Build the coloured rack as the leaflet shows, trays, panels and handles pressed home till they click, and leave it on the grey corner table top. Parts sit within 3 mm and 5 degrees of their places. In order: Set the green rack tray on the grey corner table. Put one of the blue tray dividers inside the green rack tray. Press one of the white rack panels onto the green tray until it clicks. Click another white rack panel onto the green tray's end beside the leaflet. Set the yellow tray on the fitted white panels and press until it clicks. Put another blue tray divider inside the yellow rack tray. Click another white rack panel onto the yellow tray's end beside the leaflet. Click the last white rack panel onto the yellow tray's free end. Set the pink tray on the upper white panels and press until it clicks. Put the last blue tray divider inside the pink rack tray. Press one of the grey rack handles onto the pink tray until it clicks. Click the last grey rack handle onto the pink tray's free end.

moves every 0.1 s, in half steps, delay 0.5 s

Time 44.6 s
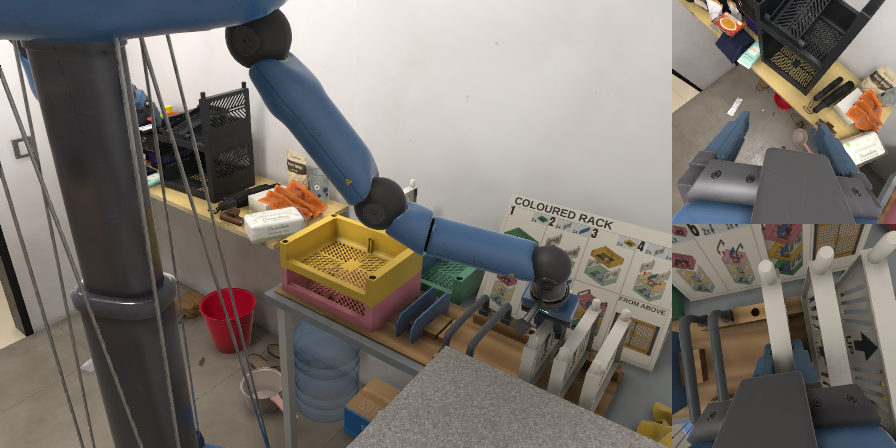C527 R609675481530588537577500437026e518603483 L352614658505576564600500492094e355616556

R434442547
R429454556
R430458563
R432464570
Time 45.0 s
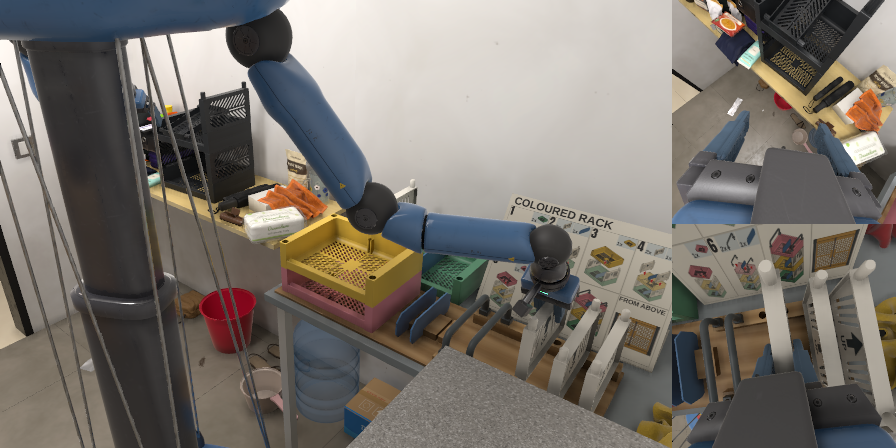C527 R606661483530588536577500437026e511608485 L352614658505576564600500492094e355616556

R436468574
R444470583
R452472590
R463474592
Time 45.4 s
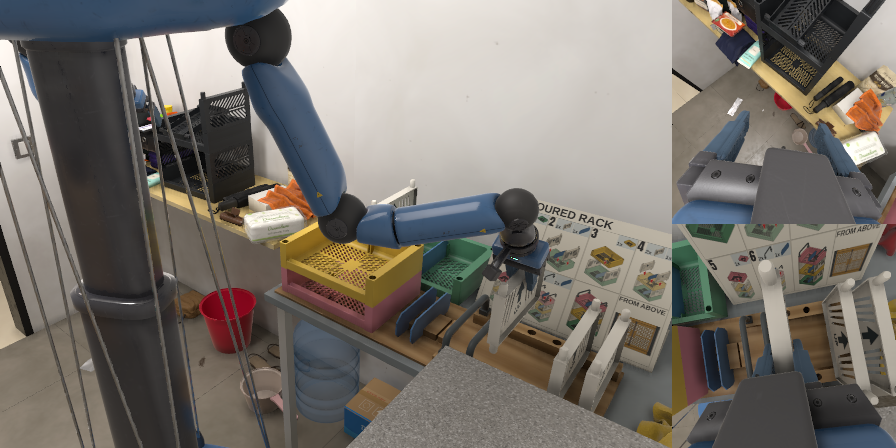C527 R591650495530588536577500436026e497616492 L352614658505576564600500492094e355616556

R476476596
R490478599
R503482600
R517486600
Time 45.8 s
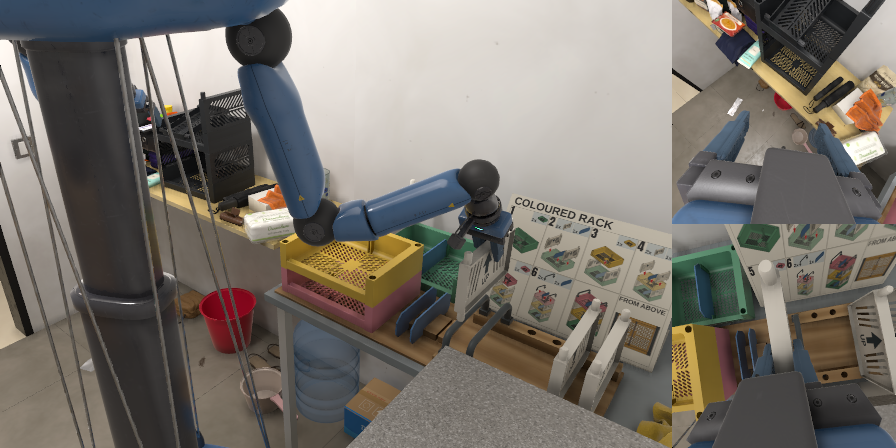C527 R578643513530588536577500437026e486619498 L352614658505576564600500492094e355616556

R528492597
R537500594
R546508590
R552518584
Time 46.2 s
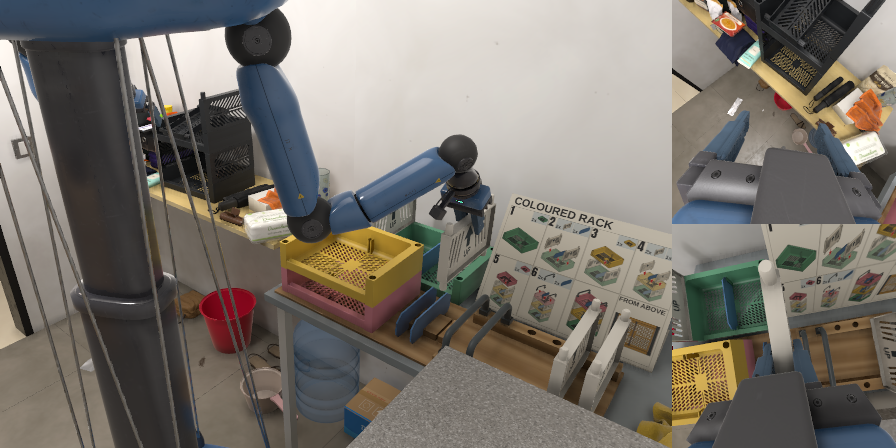C527 R575638535530588536577500437026e486619503 L352614658505576564600500492094e355616556

R553532577
R549550564
R540564548
R524562527
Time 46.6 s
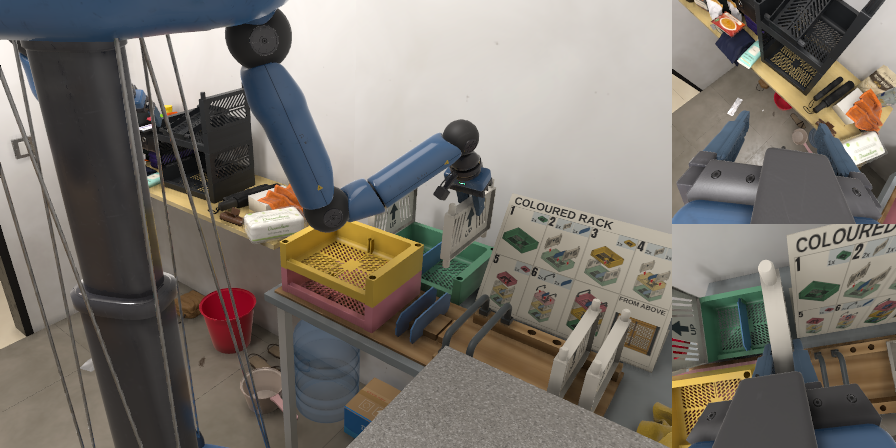C527 R583638556530588537578500437026e496616510 L352614658505576564600500492094e355616556

R510550510
R503528500
R500508497
hold
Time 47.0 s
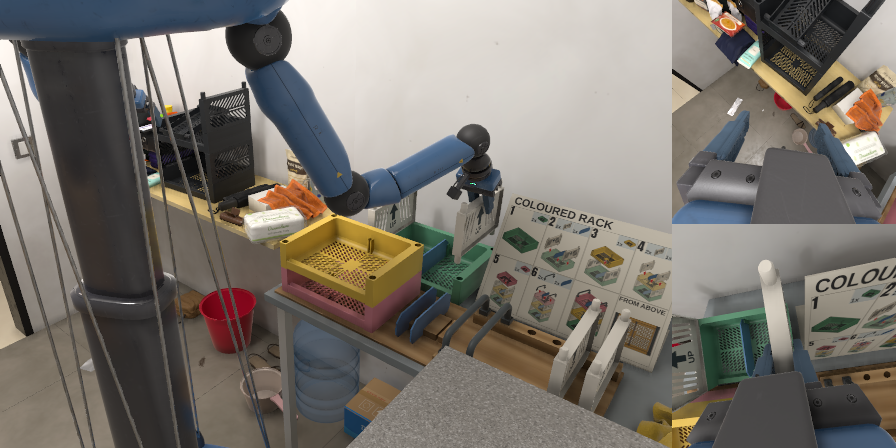C527 R594649571529588537578501437026e504611517 L352614658505576564600500492094e355616556

R500500497
hold
hold
R503512500500502497500
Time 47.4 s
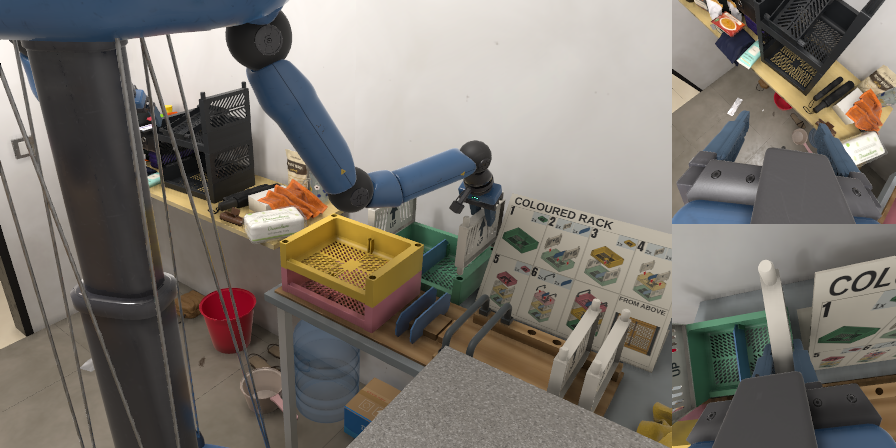C527 R595656572530588537578500437026e505610518 L352614658505576564600500492094e355616556

R503524500
R500528500
R500526500
R500524500
R500520500
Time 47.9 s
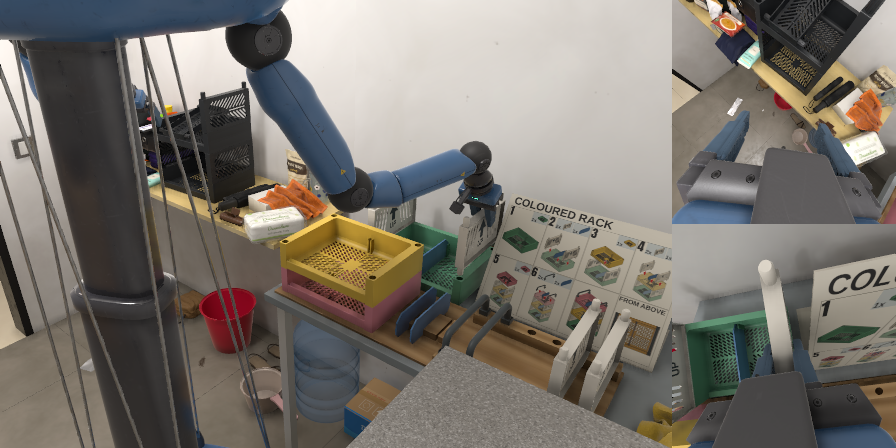C527 R596657572531588537577500436026e505611518 L352614658505576564600500492094e355616556

R499512499
hold
hold
hold
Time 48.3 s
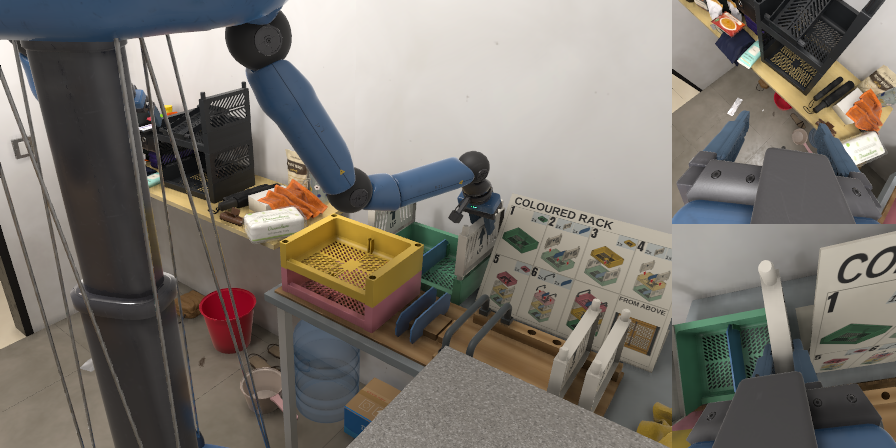C527 R596663572531588537577499436026e504611518 L352614658505576564600500492094e355616556

hold
R499516499499500501500
R497530497497500503500
R494540497496500504500
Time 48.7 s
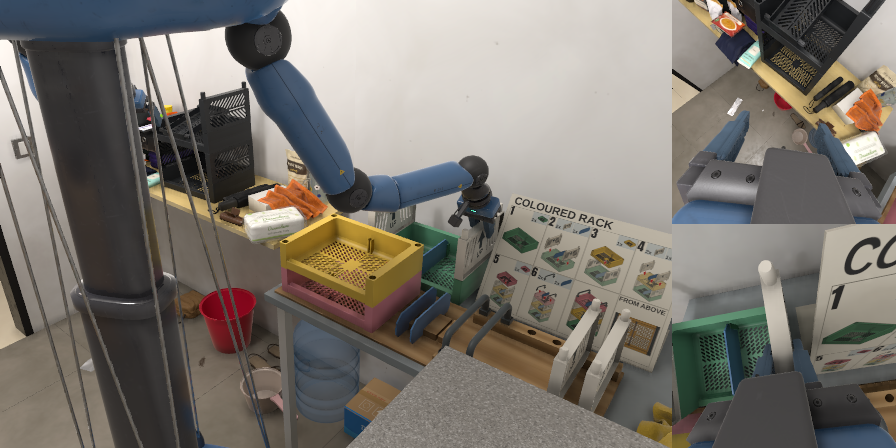C527 R596665572531587537577499436026e504611518 L352614658505576564600500492094e355616556

R494550497
R491550497
hold
R491550497497498506500
hold
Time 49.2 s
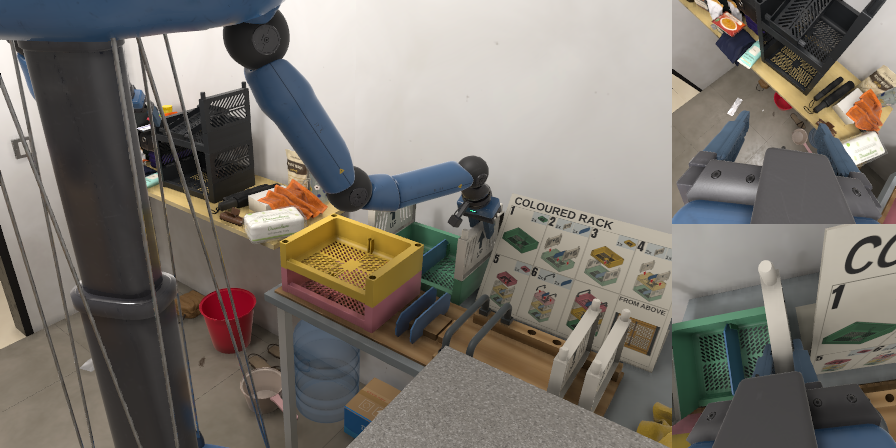C527 R596665572531588537577499436026e506610518 L351614658506576564600499492094e355616556

hold
R494536497
R496520499499500504500
R497506500499500501500
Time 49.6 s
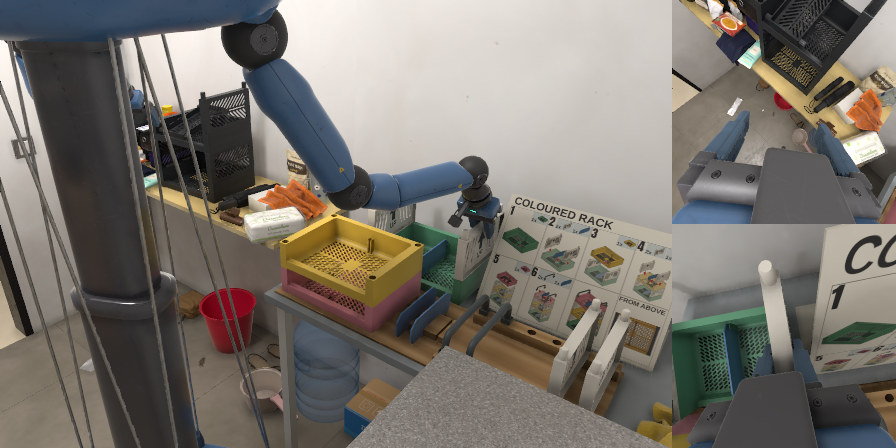C527 R596665572531588536577499436026e506610518 L351614657506576564600499492094e356616556

R497494500
R499492499500500500500
hold
hold
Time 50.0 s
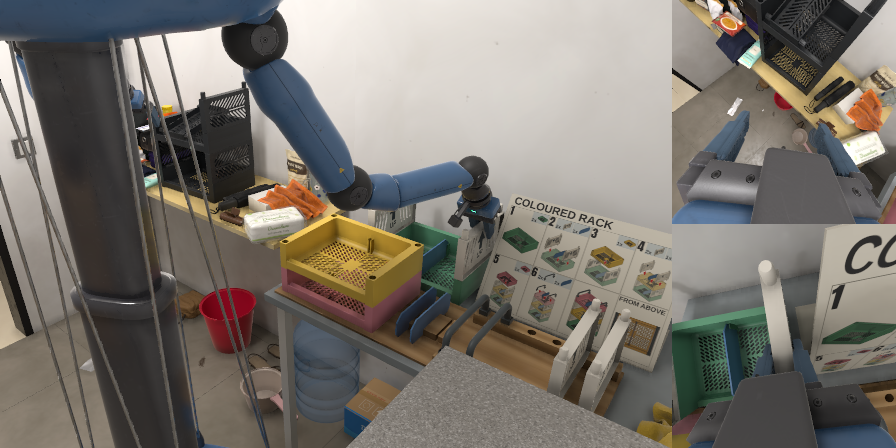C527 R596665572531588536577499436026e505611518 L351614658506576564600500492094e355616556

R499494501
hold
hold
R500502500
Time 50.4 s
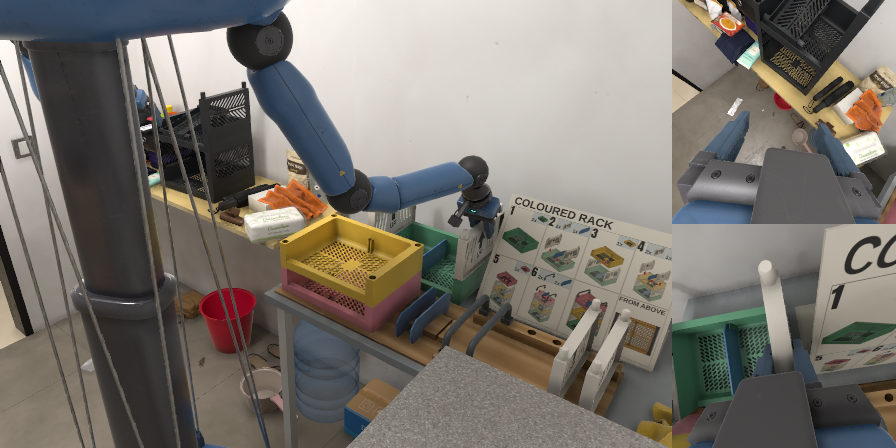C527 R596665572532588536577499436026e504611518 L352614658505577564600500492094e355616556

R499504499501500501511
R499502499
hold
hold
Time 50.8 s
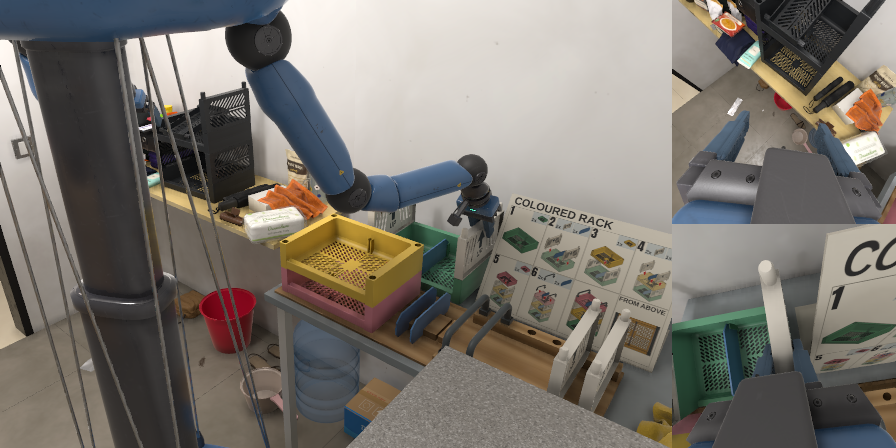C527 R596664572532588536577498436026e504611518 L352614658505576564600500492094e355616556

hold
hold
hold
hold
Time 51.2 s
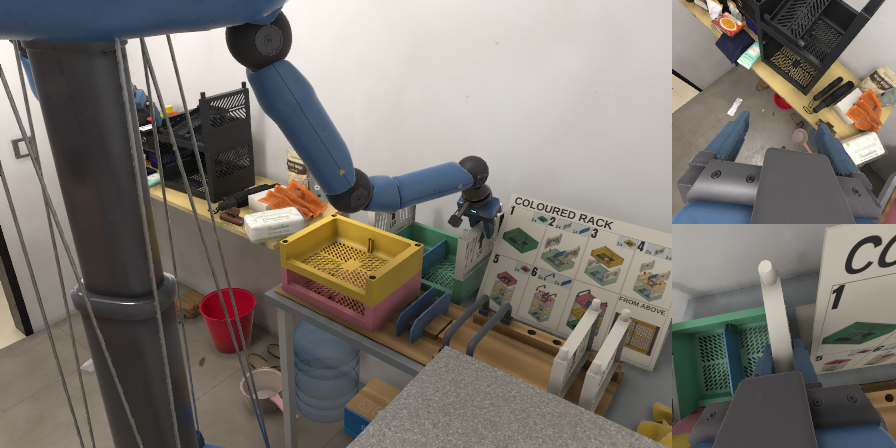C527 R596665572531588537577499436036e504611518 L352614658505576564600500492094e355616556

R500474500
R499446499
R493432499
R480430500499500501500
R453444502
R427462504497500503509
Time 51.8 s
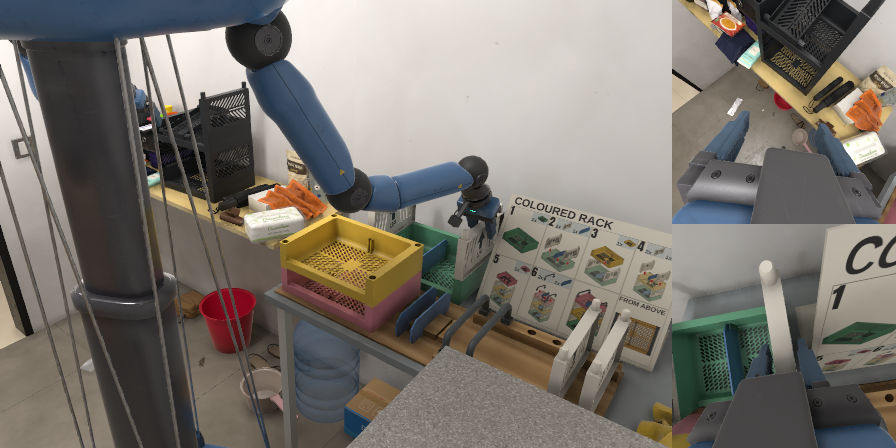C527 R596664572531588536577499436037e504611518 L352614658505576564600500492094e355616556

R405482505
R397492506497500503500
R394502503
R394506503499498504500
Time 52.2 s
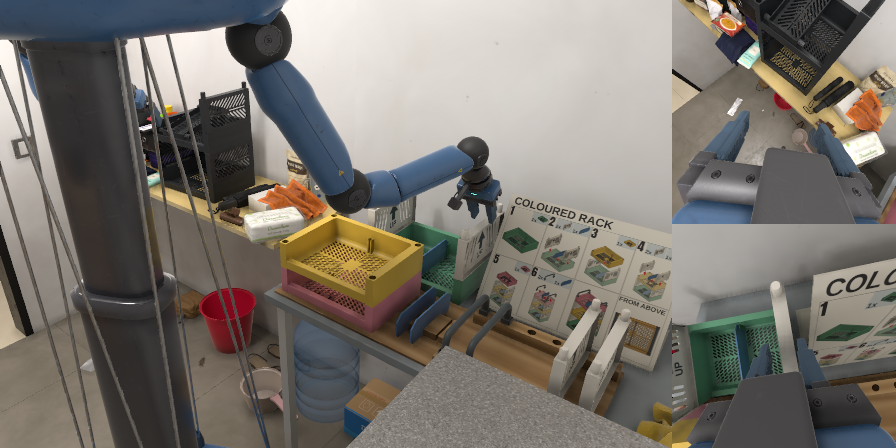C527 R593649572531588536577499436037e501612517 L352614658505576564600500492094e355616556

R395510504496498504500
R397512506
R397514506497500503500
R395516504499500504500
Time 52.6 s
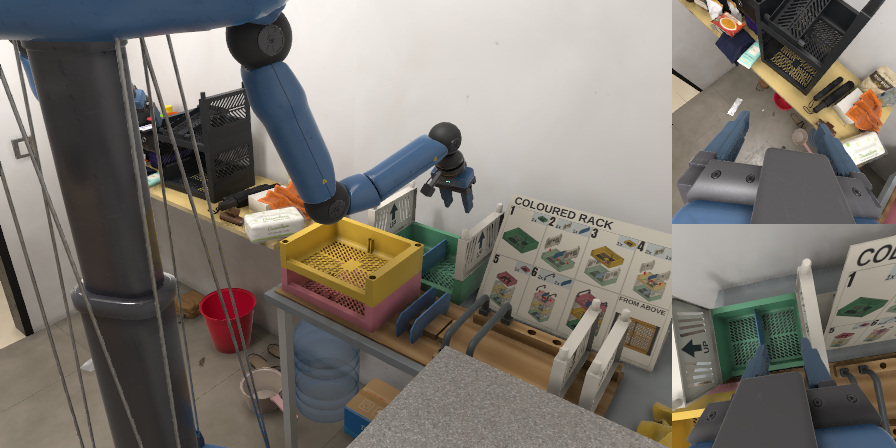C527 R572645573530589534577499436046e486618513 L352614658505576564600500492094e355616556

R395516504499500504500
R397516503497500503500
R398516504497500503500
R398518504497498503500
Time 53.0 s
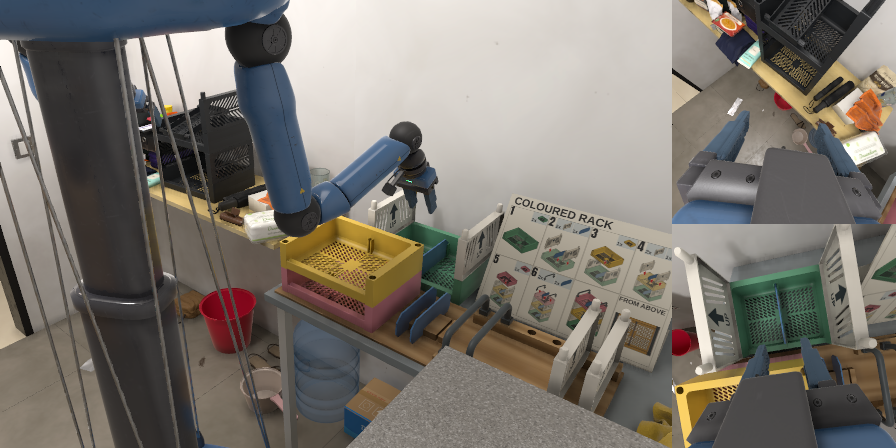C527 R549648574528590533577499436046e472622506 L352614658505576564600500492094e355616556

R398518504497498503500
R398518504499500504500
R400520506499500504500
R400522506497500503500
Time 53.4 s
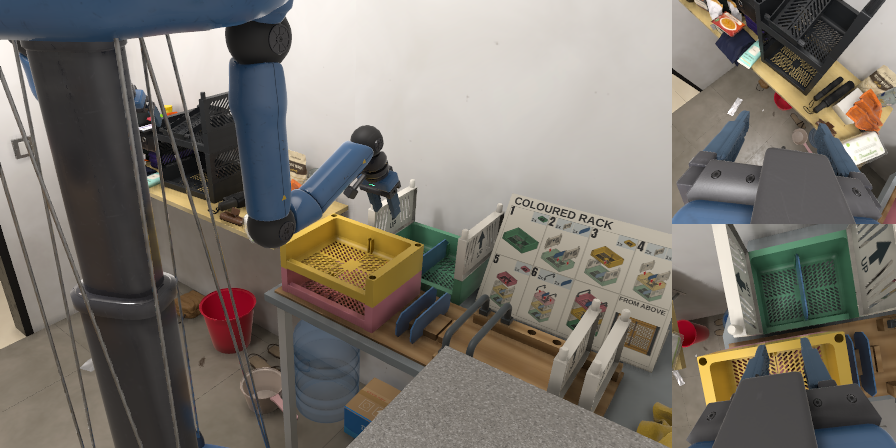C527 R526651575527591531577499436046e462622496 L352614658505576564600500492094e355616556

R400522506496500504500
R404524504
R422526502
R446524504499498504500
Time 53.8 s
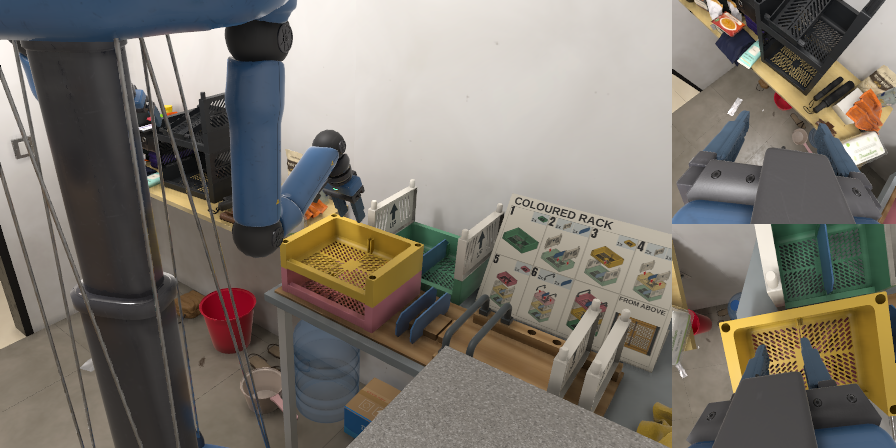C527 R503655576525592529577499436046e459621486 L352614658505576564600500492094e355616556

R472514503
hold
R500500500500500500500
hold
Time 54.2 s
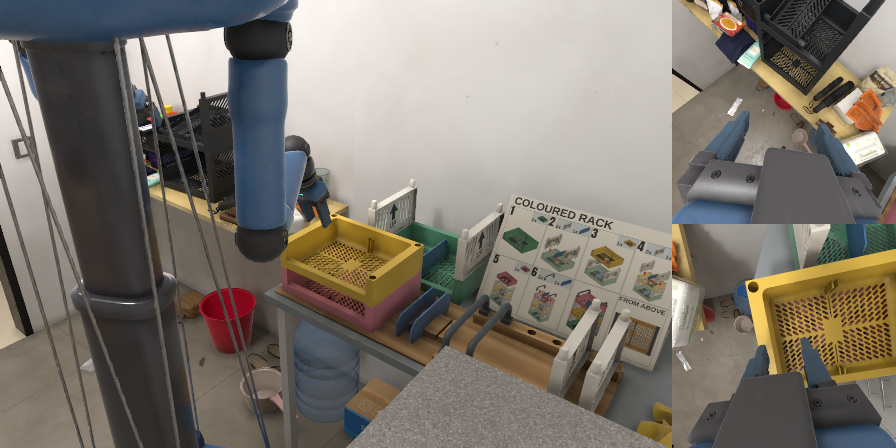C527 R482660577524593527577499436046e464620482 L352614658505576564600500492094e355616556

hold
R509512511
R517528525
R523544534
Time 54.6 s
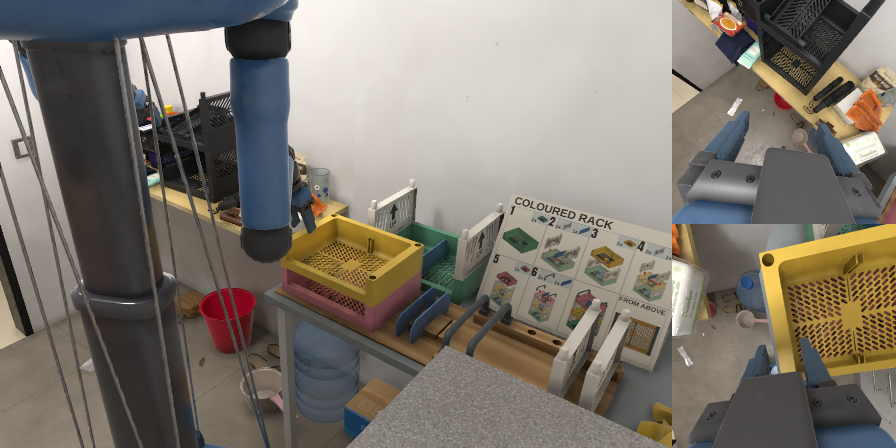C527 R477663577522594526577500437046e464620482 L352614658505576564600500492094e355616556

R526552534
R517548522
R507538510501500501500
R500524500
R500512497
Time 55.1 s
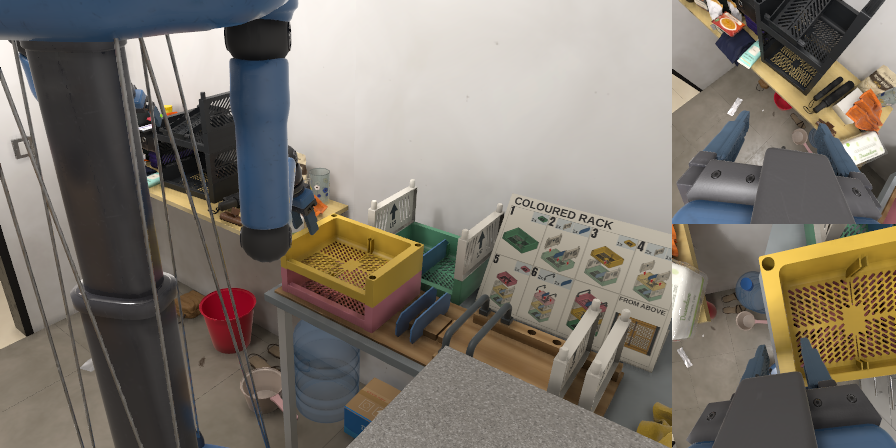C527 R479667581522594527577500437046e464621487 L352614658505576564600500492094e355616556

hold
R500500500
R500500500500500500460
R500500500500500500460
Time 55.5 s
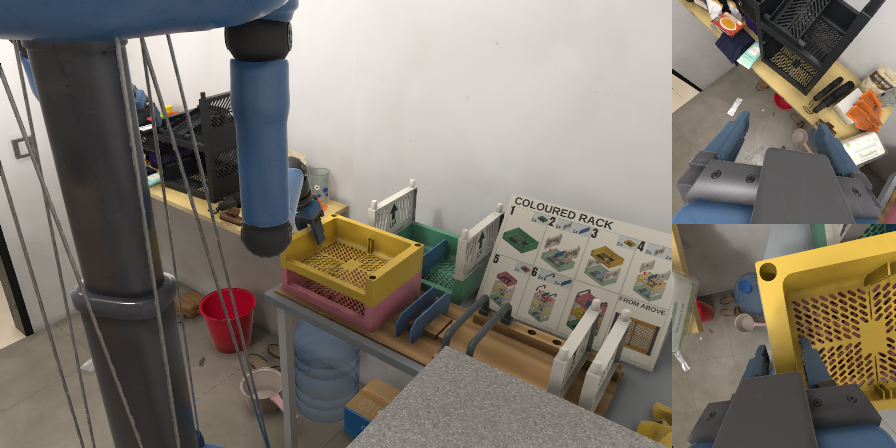C527 R482677585521594527577500437046e463622489 L352614658505577564600500492094e355616556

R500498500500500500460
hold
hold
R500500500500500500468
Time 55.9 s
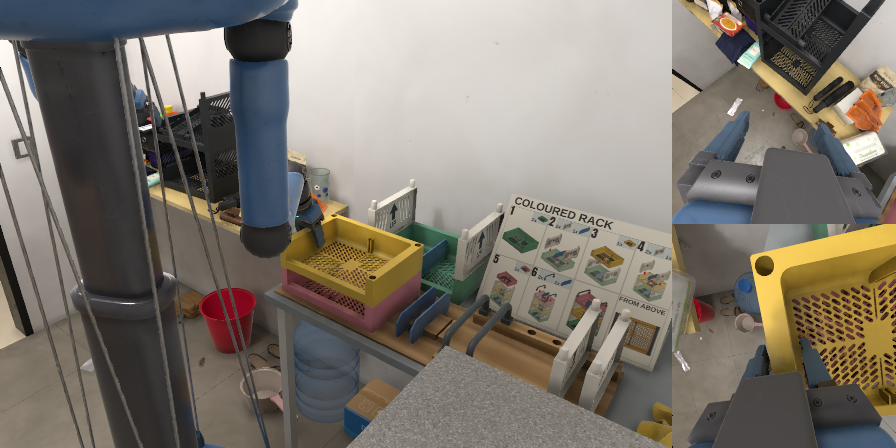C527 R482678585521594527577500437046e463621489 L352614658505576564600500492094e355616556

hold
hold
hold
hold
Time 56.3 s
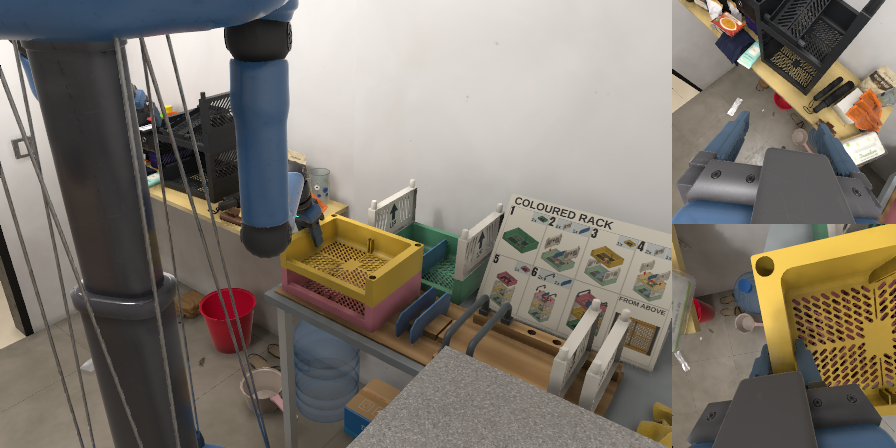C527 R482678585521594527577500437027e463621489 L352614658505576564600500492094e355616556

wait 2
R500474500
R500444500
R501416499
R500398500
R506392503
R516396510
R536406518
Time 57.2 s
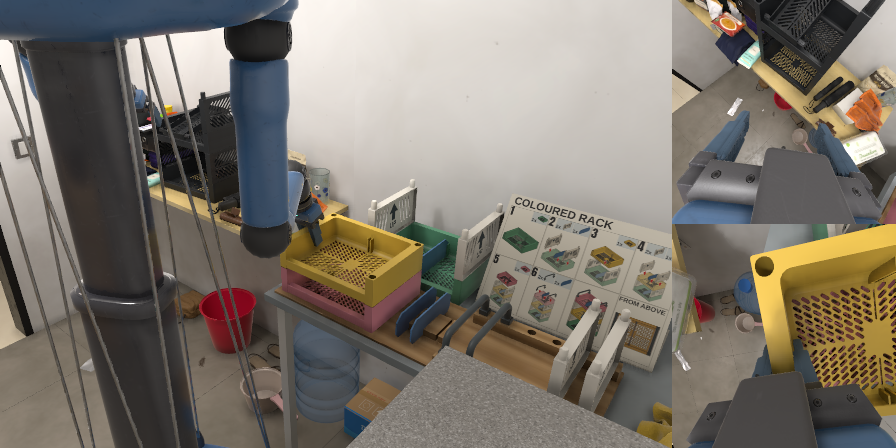C527 R482674585521594527577501437027e463621489 L352614658505576564600500492094e355616556

R554418528
R571438539
R584458546
R591476547
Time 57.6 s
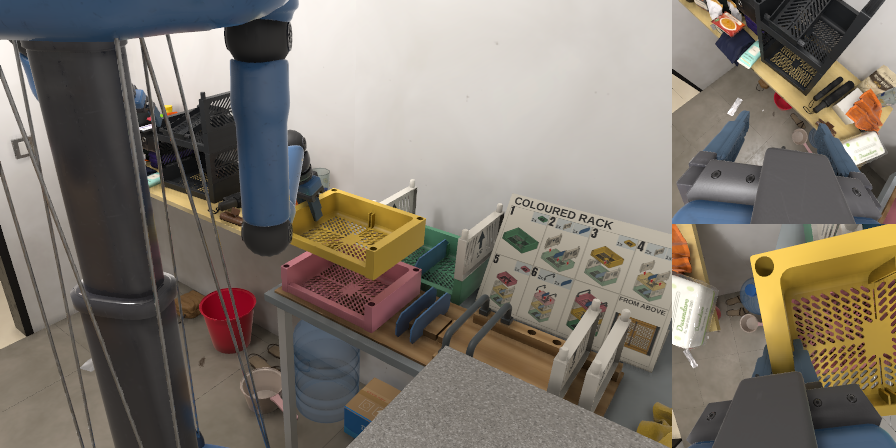C527 R483652585521594527577501437027e464622495 L352614658505576564600500492094e355616556

R594486547
R594490547
R593490548
R593494548
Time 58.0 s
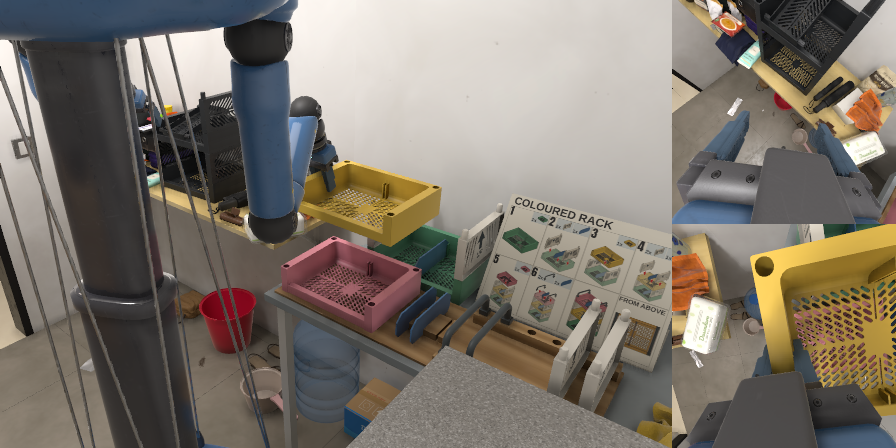C527 R496637592520594527578502437027e468621511 L352614658505576564600500492094e355616556

R591498547
R585510544
R575522540
R550532526
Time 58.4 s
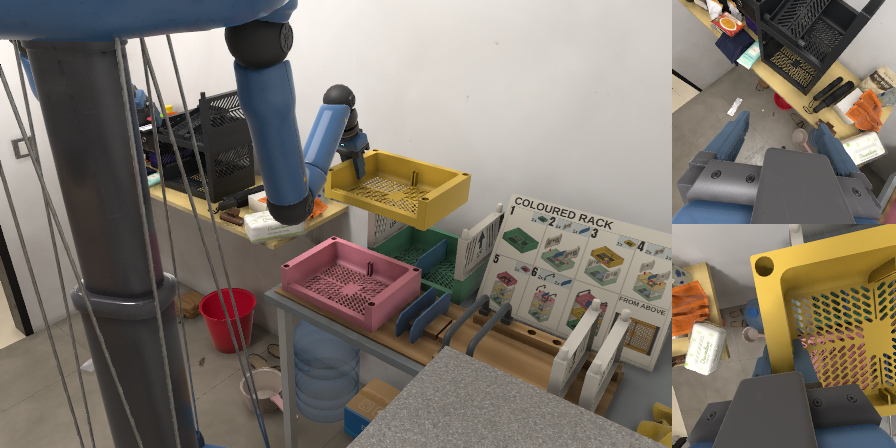C527 R517634603520594527578502437027e477618525 L352614658505576564600500492094e355616556

R524536512
R507524504
hold
hold
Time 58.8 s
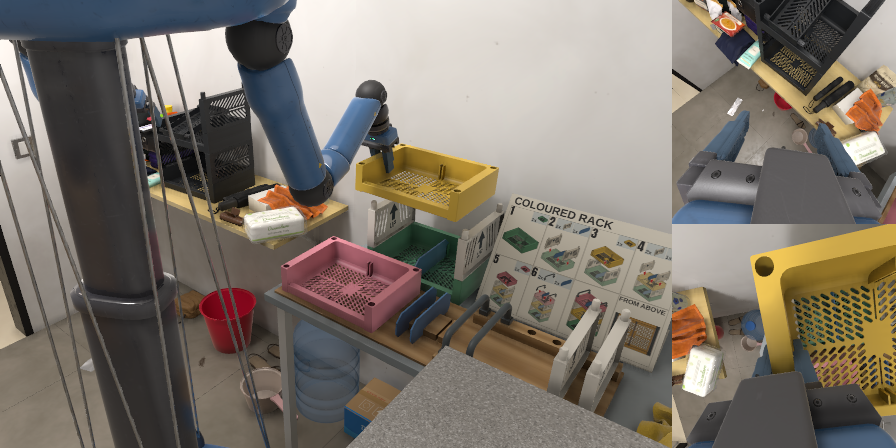C527 R536636613520594527578502437027e487612535 L352614658505576564600500492094e355616556

R497498500
hold
R500498500499500496500
R500504500
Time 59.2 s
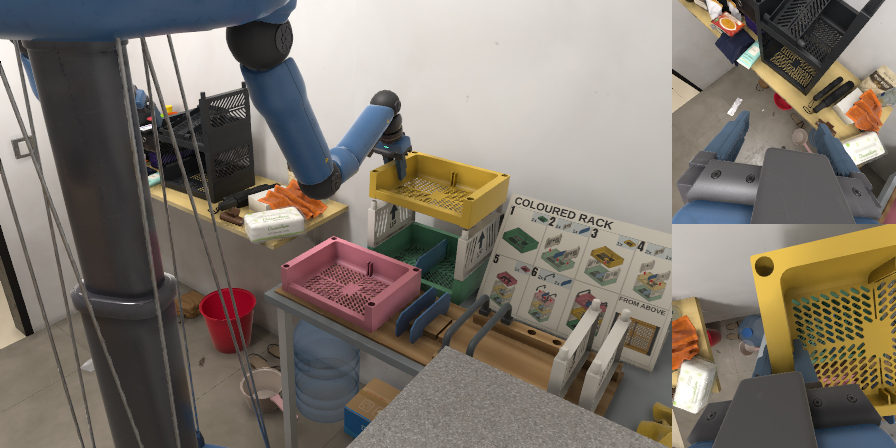C527 R542642616521594527577502437027e488611536 L352614658505577564600500492094e355616556

R499516499497500497500
R500524497497500497500
R500524497
R499524499
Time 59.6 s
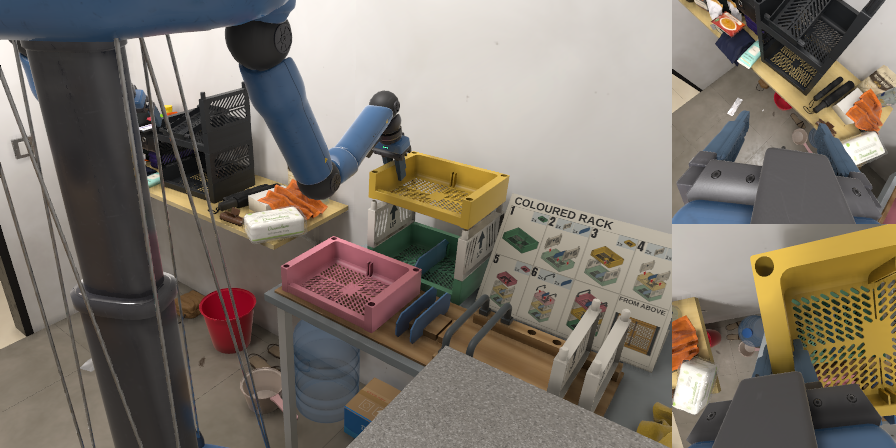C527 R541642616521594527577501437027e488611536 L352614658505576564600500492094e355616556

R500522500
R499516499
hold
hold
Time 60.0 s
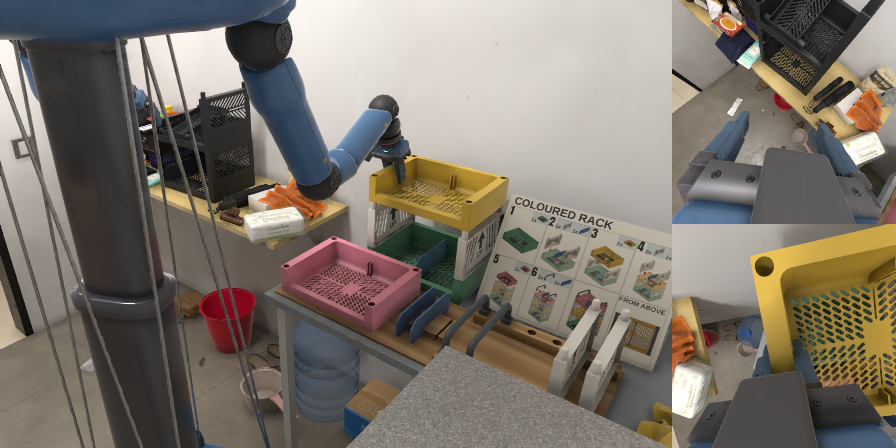C527 R542646616522594526577500436027e487612535 L352614658505576564600500492094e355616556

hold
hold
hold
hold
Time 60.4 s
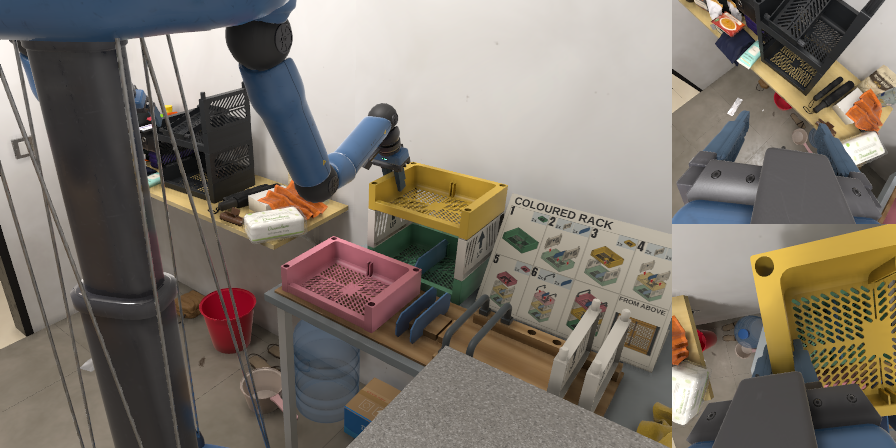C527 R542650616522594527577500437027e486612534 L352614658505576564600500492094e355616556

hold
R500502500500502500515
hold
hold
hold
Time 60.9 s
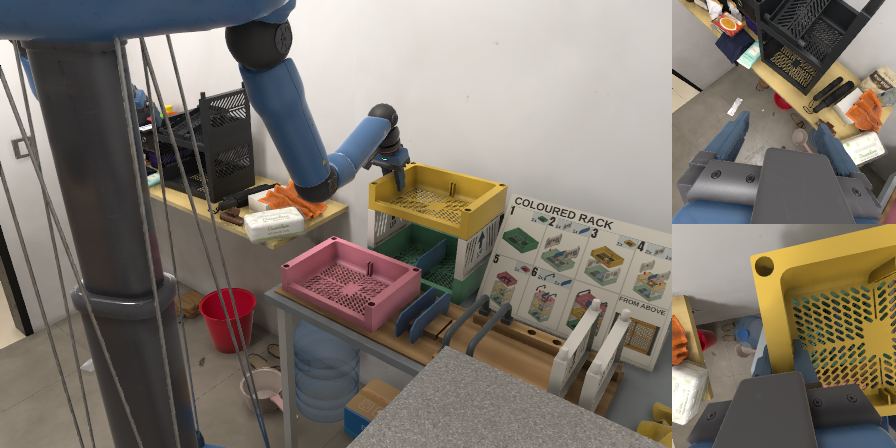C527 R541650616522594526577500437027e486612534 L352614658505576564600500492094e355616556

hold
hold
R500472500
R501442499
R501424499
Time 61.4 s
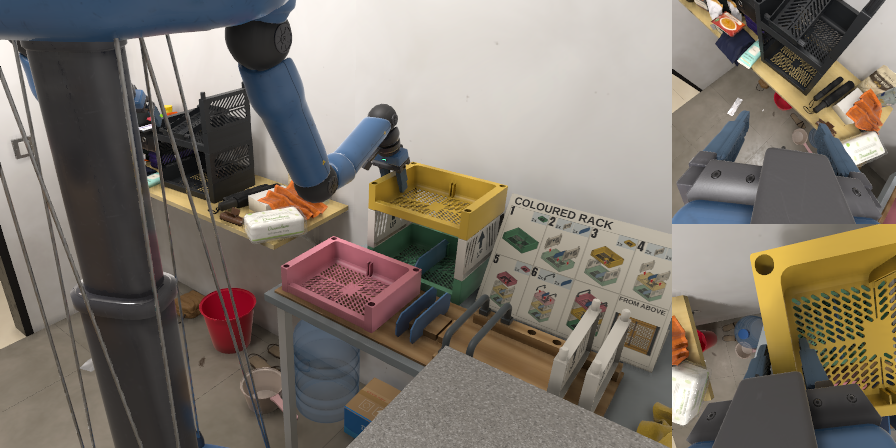C527 R541650616522594526577500436042e486612534 L352614658505577564600500492094e355616556

R506424494
R524444481
R545474465
R564494448
R577504438
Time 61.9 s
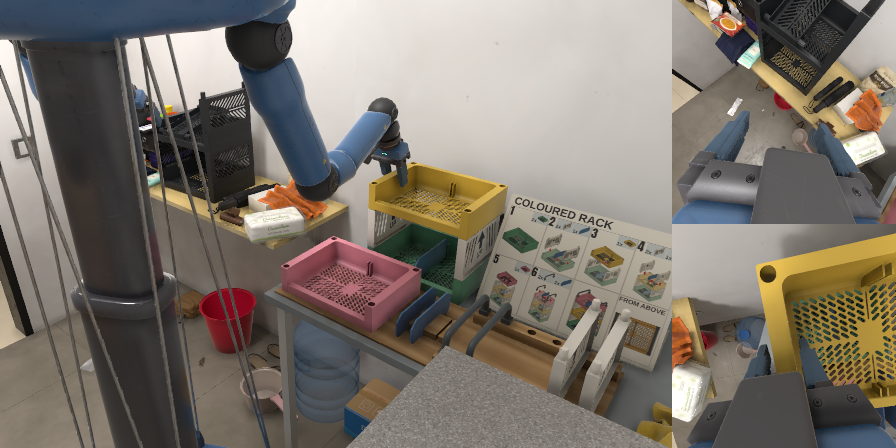C527 R542642615523594526577500436042e488611536 L352614658505576564600500492094e355616556

R581510434
R574516438500498500500
R557534453
R536552471
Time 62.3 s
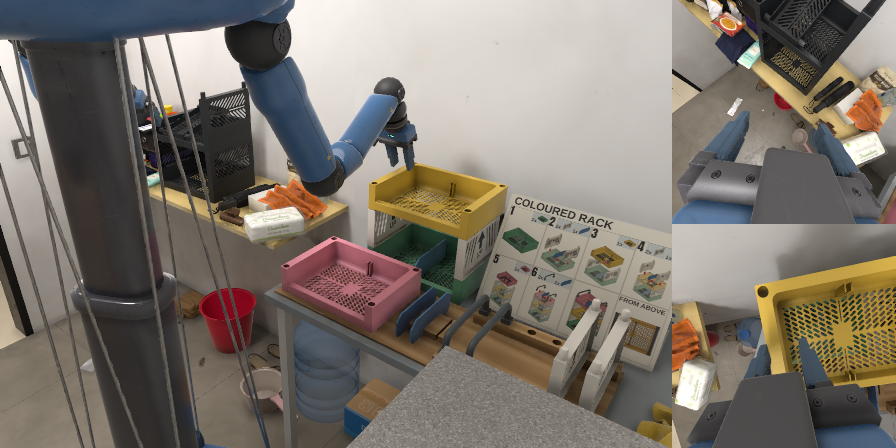C527 R548632610523594526577499436042e492610535 L351614658506576564600500492094e355616556

R517568486
R504572496
R500558500
R500536500
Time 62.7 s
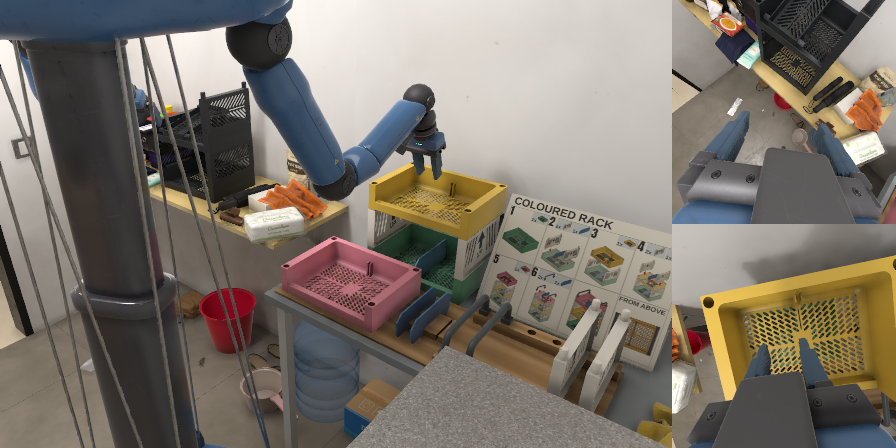C527 R565636597522594527577500437042e498610530 L352614658505576564600500492094e355616556

R499518499
hold
hold
hold
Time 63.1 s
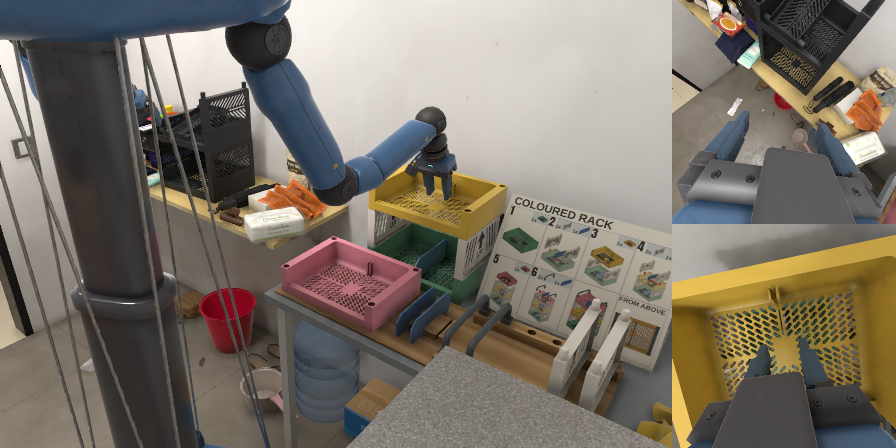C527 R569650594522594526578500437042e496612527 L352614658505576564600500492094e355616556

R499514499
R497526497
R496536496
R496546496
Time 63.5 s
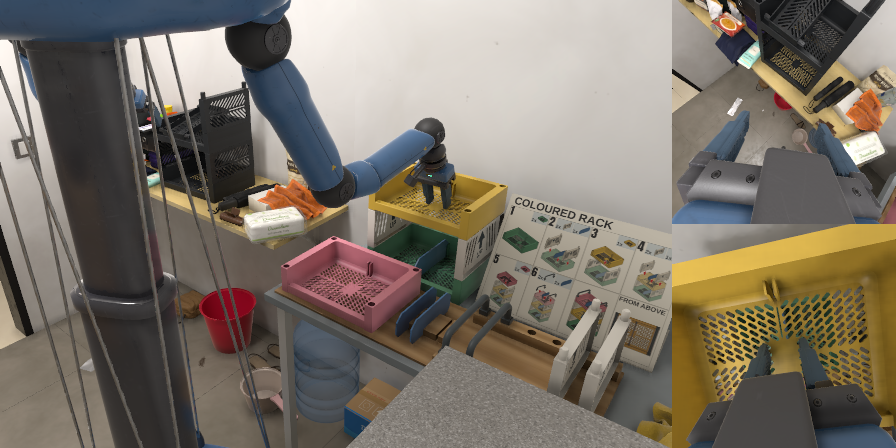C527 R569653594522594527577500437042e496612527 L352614658505576564600500492094e355616556

R496548496
hold
hold
R497534497
R497520497
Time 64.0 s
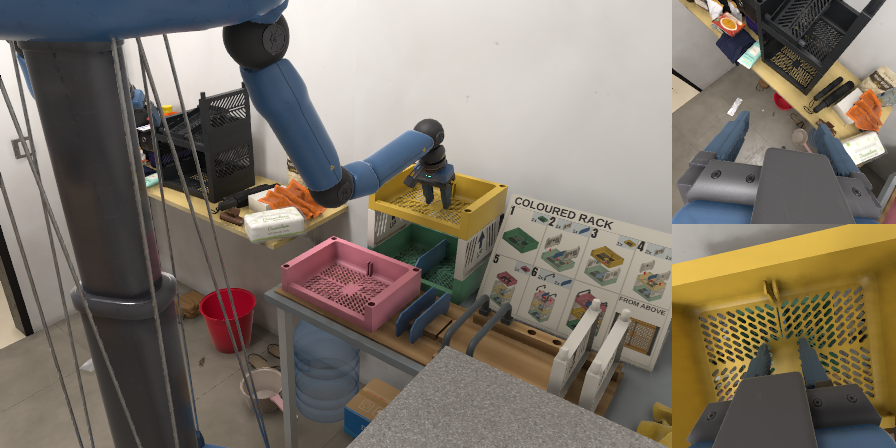C527 R569654594524593529577500437042e495612526 L351614657506576564600499492094e355616556

R499508499
R499498499
R499496499
hold
